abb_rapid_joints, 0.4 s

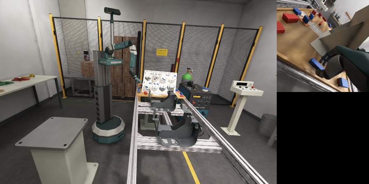R joints -16 65 118 -41 -10, 491 137 40, 4 -10 -99, 91 41 0, 25, tips 15 27 124, 21 66 125, 4 67 125. Torso joints 937. Base. Camera 1337 -1139 517, -52 78 -34, 82 57 5
MoveAbsJ [-16.4,65.2,118.5,-41.0,-9.9], vmax, fine, tool0;
g_MoveTo 24.5;
Set_thumb [15.1,27.0,124.3];
Set_index [21.3,66.1,125.1];
Set_middle [4.3,66.9,125.0];
Set_torso [936.7];
Set_base [0.0,0.0,0.0];

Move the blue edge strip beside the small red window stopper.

MoveAbsJ [-16.5,66.0,117.9,-41.3,-9.9], vmax, fine, tool0;
g_MoveTo 23.2;
Set_thumb [15.2,30.0,124.4];
Set_index [21.3,64.2,125.1];
Set_middle [4.3,64.9,124.9];
